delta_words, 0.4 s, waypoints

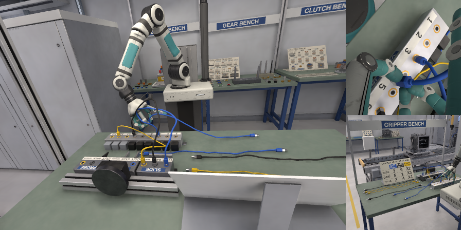R -167 370 739, 45 88 -16, -35 1 -94, 11, tips 0 -16 133, 100 -32 140, 7 11 130, -6 12 131, -90 -29 145. Base. Camera 473, -4 41 91, 99 11 0

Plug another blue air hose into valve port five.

R left 19 down 8 near 25 tipnear 1 cw 1 tipright 1 close 11t500510492i500500500m496493494r503491494l500500500 B500500500
